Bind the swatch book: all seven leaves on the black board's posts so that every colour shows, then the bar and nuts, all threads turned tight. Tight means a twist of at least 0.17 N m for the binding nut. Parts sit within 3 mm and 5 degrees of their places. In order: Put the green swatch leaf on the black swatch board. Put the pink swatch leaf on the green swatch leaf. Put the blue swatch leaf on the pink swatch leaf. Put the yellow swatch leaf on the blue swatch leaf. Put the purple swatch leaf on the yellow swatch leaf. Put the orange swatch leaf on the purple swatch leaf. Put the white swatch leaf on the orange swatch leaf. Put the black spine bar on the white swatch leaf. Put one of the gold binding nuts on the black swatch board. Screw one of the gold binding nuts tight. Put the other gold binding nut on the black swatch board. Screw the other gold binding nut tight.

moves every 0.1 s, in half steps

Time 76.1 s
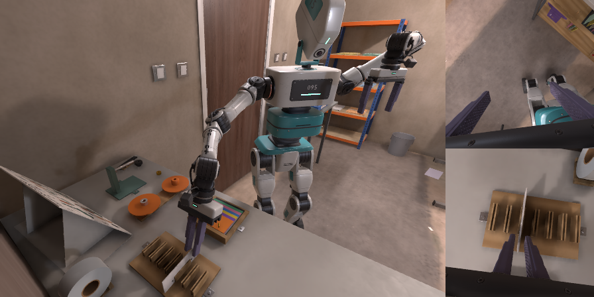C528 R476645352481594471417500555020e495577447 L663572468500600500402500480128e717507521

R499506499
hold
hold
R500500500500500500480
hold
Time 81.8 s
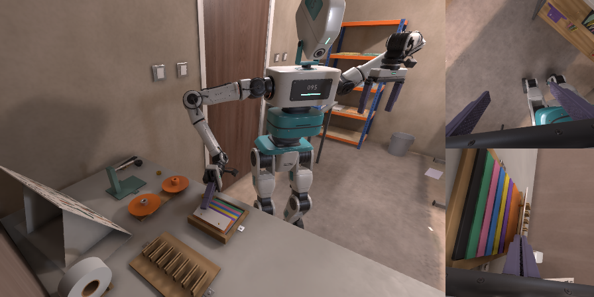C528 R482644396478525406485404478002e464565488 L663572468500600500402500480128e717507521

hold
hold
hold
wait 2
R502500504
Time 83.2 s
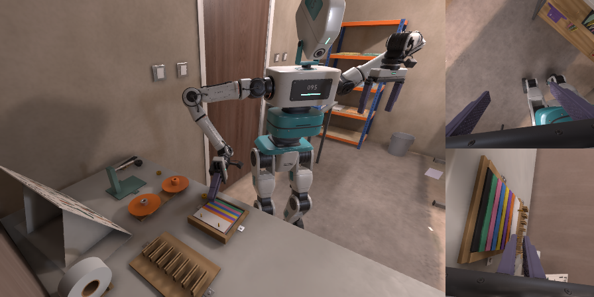C528 R488639405478525406485404478013e463562489 L663572468500600500402500480128e717507521

R505474507
R501482501
hold
R500498500
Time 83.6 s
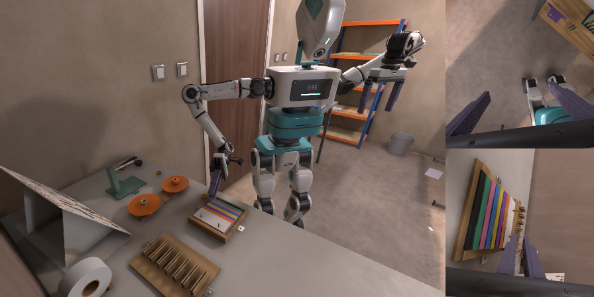C528 R489636406478525406485404478013e463559490 L663572468500600500402500480128e717507521

hold
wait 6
R500492494502504491500
R497484489507508480500
R490472478516514461500
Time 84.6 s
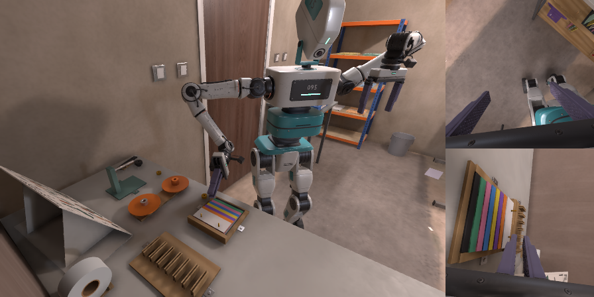C528 R488634405477529407477406476013e463556491 L663572468500600500402500480128e717507521

R489462471521522444500
R493460472524528438500
R496464475525532436500
R497468479526536438500e509444511
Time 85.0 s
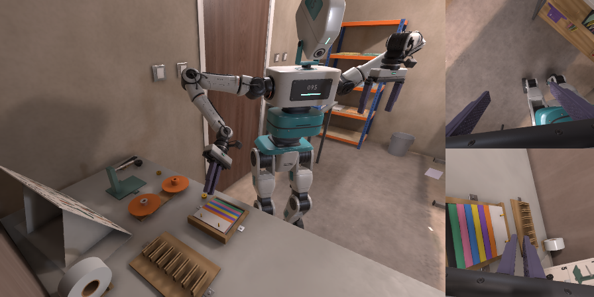C528 R486626399478554419434430471013e463542497 L663572468500600500402500480128e717507521

R499472483525538442500e514440494
R504478487527540446500e521436476
R505478488526544450500e521450471
R508478491527546455500e515472471
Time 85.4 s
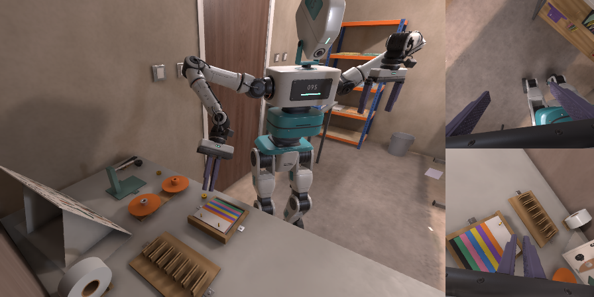C528 R486621395483576437406468487013e467529493 L663572468500600500402500480128e717507521

R508480491527548457500e510490471
R510480492530556457500e505510464
R510478492535562459500e507518453
R508476494535566464500e524496438
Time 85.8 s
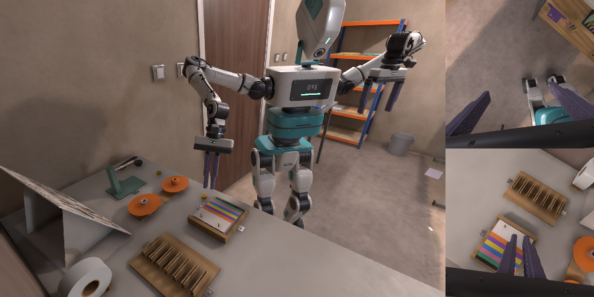C528 R488616393489592463403498524013e469530485 L663572468500600500402500480128e717507521

R510476492535566470500e540472428
R512474489534562474500e548470425
R512472487532556480500e553476426
R509474487526546486500
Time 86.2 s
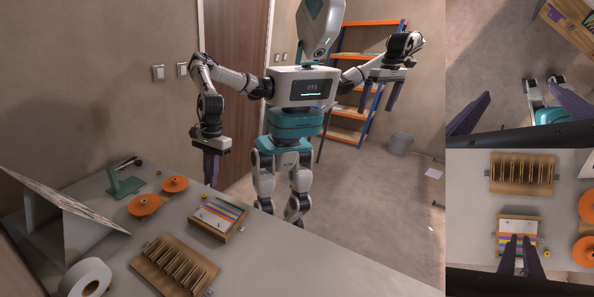C528 R490610391497600492425503566013e479524469 L663572468500600500402500480128e717507521

R506478487515530492500
R504486490507514498500
R501492496503504500500
hold
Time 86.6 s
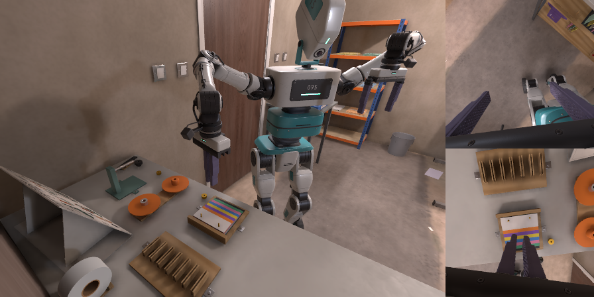C528 R491607389500600501435500576013e484523462 L663572468500600500402500480128e717507521

R499500499
hold
B500500498
B500500492
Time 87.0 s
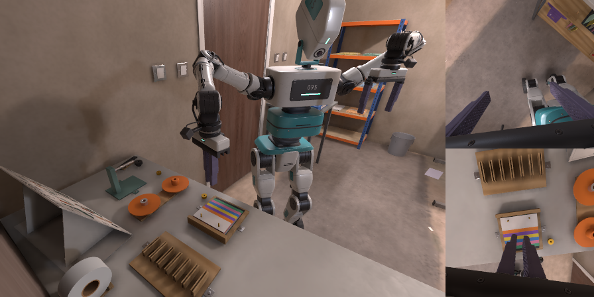C528 R490607390500600500436500577013e484523462 L663572468500600500402500480128e717507520

B500500483
B500500473
R497500500 L499500499 B500500462
B500500453
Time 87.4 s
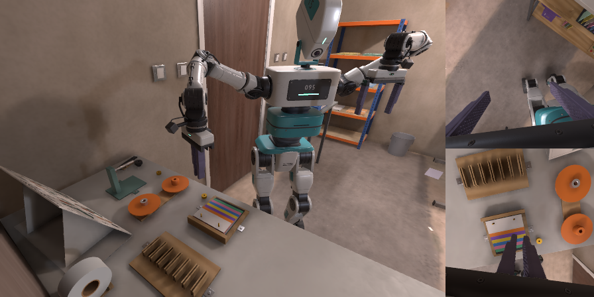C528 R477607400500600500443500582013e479523471 L657572461500600500401500490128e716507511

R499500501500502500500 B500500445
R499500501 B500500438
R499500501 B500500432
B500500428
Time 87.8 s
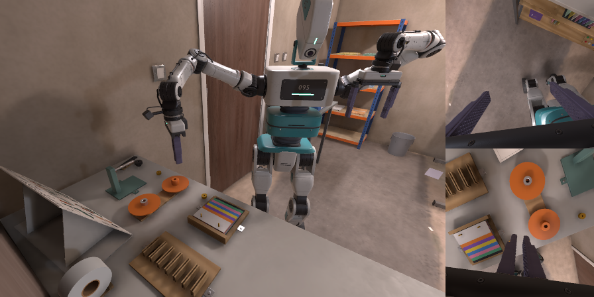C528 R454607426500600500461500592013e469523494 L642572451500600500400500509128e710507489

R499500501 L497500500 B500500424
B500500421
B500500420
B500500421
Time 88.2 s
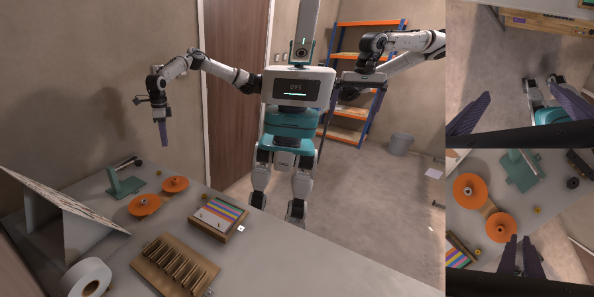C528 R432607463500600500484500599013e464523525 L621572442500600500405500533128e696507463

B500500423
B500500426
B500500431
B500500436
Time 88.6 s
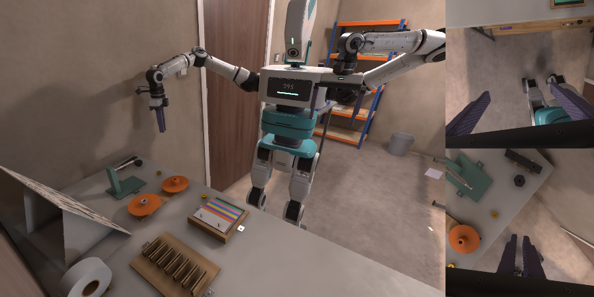C528 R421607500500600500506500600013e466523555 L601572439500600500415500552128e678507442

L501500499 B500500443
R501500499 B500500451
B500500460
L503500500 B500500469
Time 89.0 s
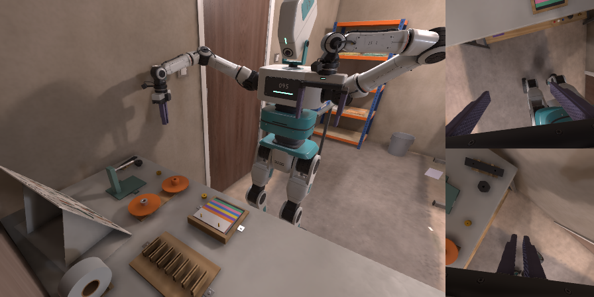C528 R419607525500600500520500598013e471523574 L587572439500600500423500564128e663507430

R500500497 B500500479
B500500490
R500500497 B504500499
B514500504
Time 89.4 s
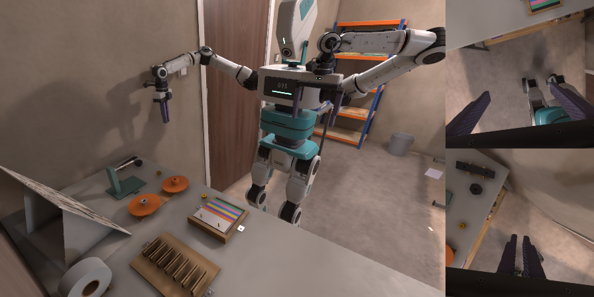C528 R418607528500600500523500597013e472523578 L585572438500600500425500566128e659507427

B528500507
B541500510
B551501512
B558501513
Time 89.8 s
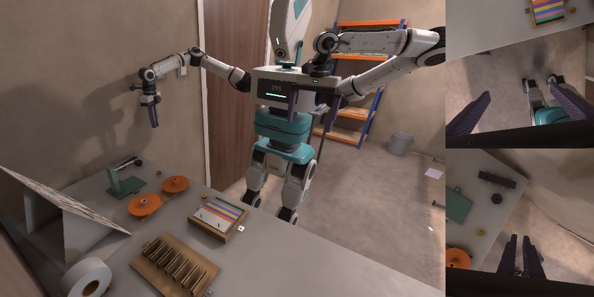C528 R406607508500600500519500598013e460523562 L575572424500600500423500563128e652507417

B561501514
B561501515
B557501514
B549500512
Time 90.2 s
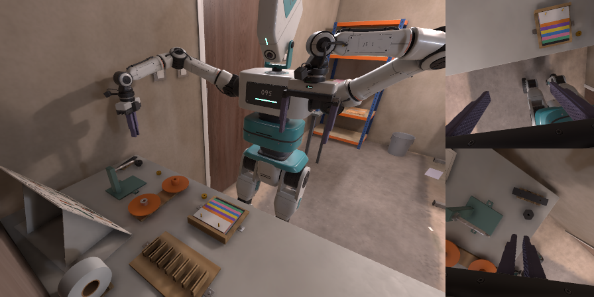C528 R390607480500600500515499599013e442523536 L563572402500600500420500560128e640507399

B539500510
B528500507
B514500503
hold
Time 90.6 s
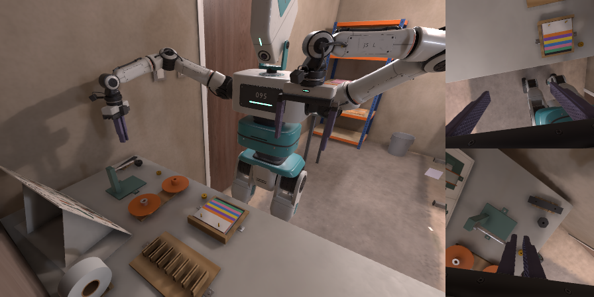C528 R384607468500600501513499599013e434523523 L558572394500600500419500559128e634507390

hold
B501500500
R499500501
R498500509
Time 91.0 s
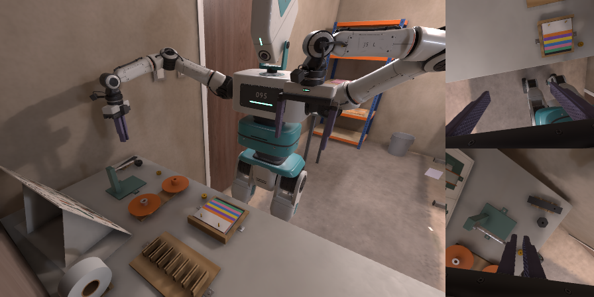C528 R384607469500600500513500599013e434523523 L559572394500600500419500559128e634507390

R500496524503502500500
R499492537503506500500
R499494543503506500500
R501496550503506500500
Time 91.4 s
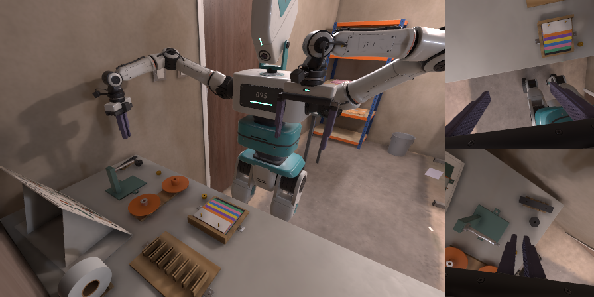C528 R384605477500600502517498599013e434523528 L559572394500600500419500559128e634507390

R504498558503506500500
R510500563503506497500e512506549
R515506562504506496500
R520512558503506494500
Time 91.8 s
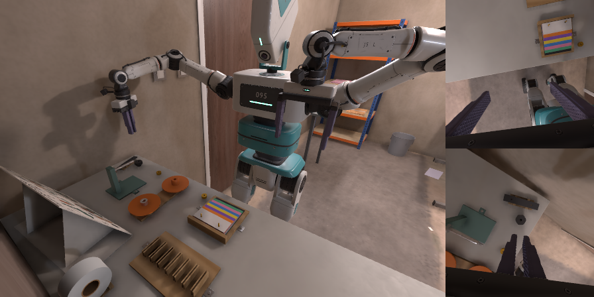C528 R386606490502600504522496598013e437525539 L559572394500600500419500559128e634507390

R527518554503504494500
R532524545503502494500
R537528533501500493500e508544545
R541532521500498492500e505554539
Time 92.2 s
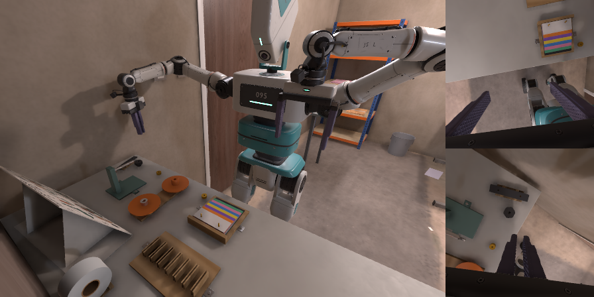C528 R394611499507600503522495597013e439534551 L559572394500600500419500559128e634507390

R544536508500494492500e503554530
R545534495500490494500e500552518
R544532481498488496500e498560514
R544528469498486496500e493560502
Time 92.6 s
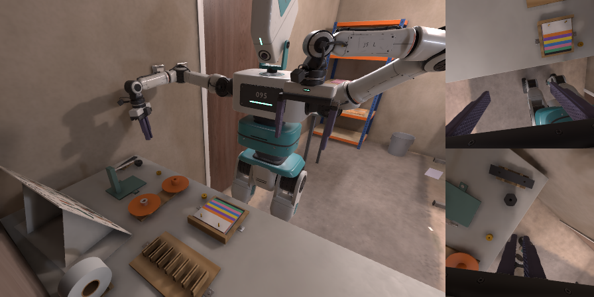C528 R403619496510599503515496599013e440546556 L559572394500600500419500559128e634507390

R542522460497482497500e490558493
R540518455497482500500e491556489
R536510449497482503500e489548482 Le500496500
R531504447496482504500
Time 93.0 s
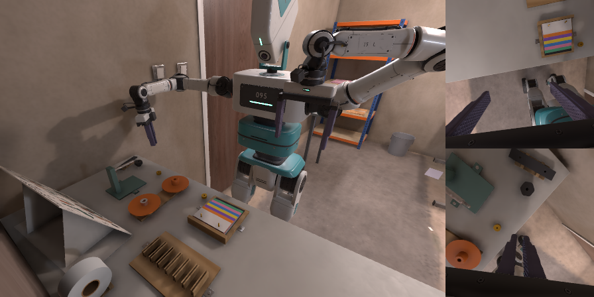C528 R411622487509600502502497600013e438557554 L559572394500600500419500559128e634507390

R531498442496480504500
R527496449497480506500e487534472
R520494456496484507500e489518474
R516492461496486507500e490512478
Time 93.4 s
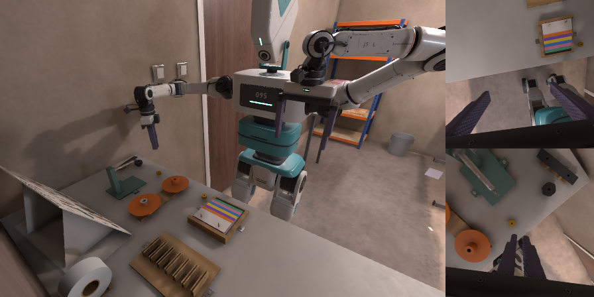C528 R417621476504600501488500599013e435564548 L559572394500600500419500559128e634507390

R514492467497488506500e490510475
R511494475499492504500e492506479
R506494484499494504500
R502496491
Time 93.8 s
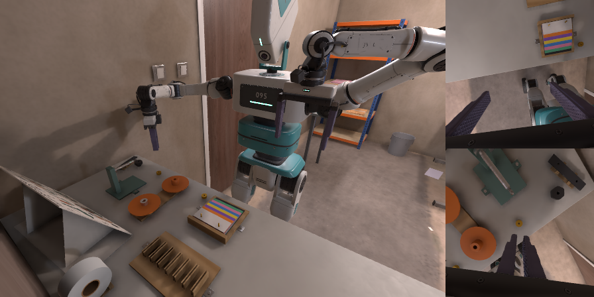C528 R419619471500600500482500598013e433565544 L559572394500600500419500559128e634507390

hold
hold
R500502500500502500500
R494504503500510500500
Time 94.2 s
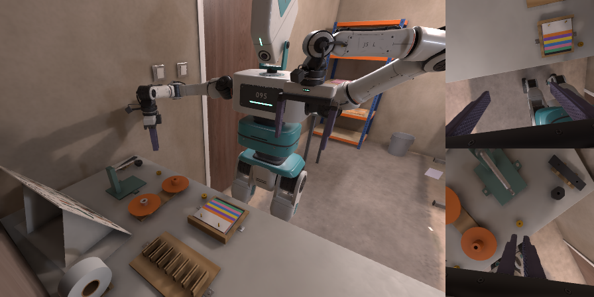C528 R419619471500600500483500599013e433566543 L559572394500600500419500559128e634507390

R485506508500520500500
R471512514500540500500
R459518519500560500535
R447522523500574500500
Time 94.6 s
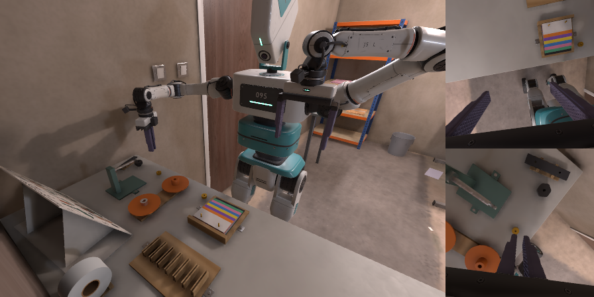C528 R411623474500600500519500598013e434565545 L559572394500600500419500559128e634507390

R443524524500584500500
R442526523500588500500
R440528522501588501500
R440526519500588503500
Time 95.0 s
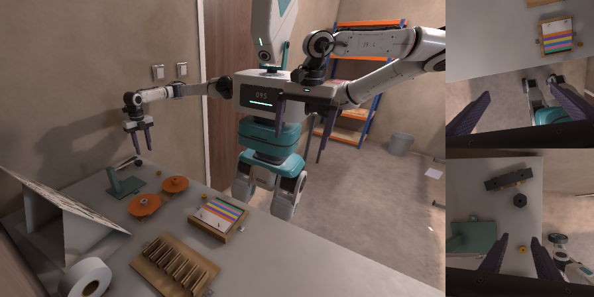C528 R398628479501600500575499566048e434566545 L559572394500600500419500559128e634507390

R441526517500588503500
R440526519501588501500
R437528519500588500500
R433526523499582501500
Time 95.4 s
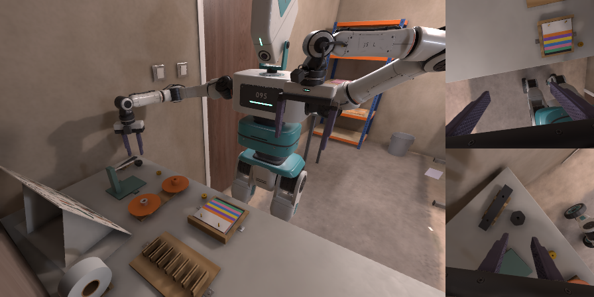C528 R385634483501600500600499505048e433570542 L559572394500600500419500559128e634507390

R432524528500574503500
R434520532501556501500
R438518533501538501500
R449518527500520503500
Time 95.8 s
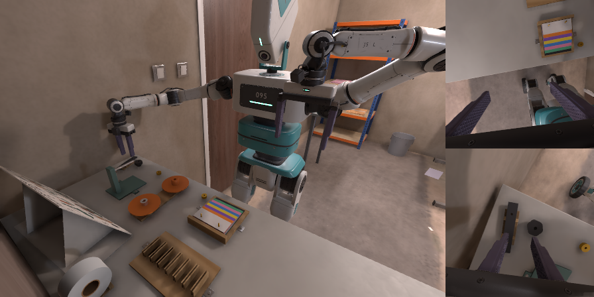C528 R371639490501600500594499467048e431573535 L559572394500600500419500559128e634507390

R461520522
R475524515
R488524508
R494518503
